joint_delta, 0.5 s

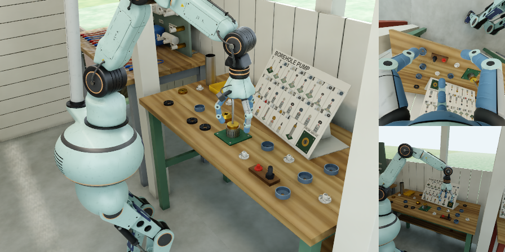R joints 62 22 93 8 62 -143, 237 -445 294, 0 1 -100, 22 98 1, 89, tips 0 -57 146, 43 25 147, -43 25 147. Torso joints 274. Base. Camera -421 -1302 880, 43 76 -49, 86 -52 -6

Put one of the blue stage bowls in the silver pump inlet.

R461648414504427605481t500510500i497499500m503499500
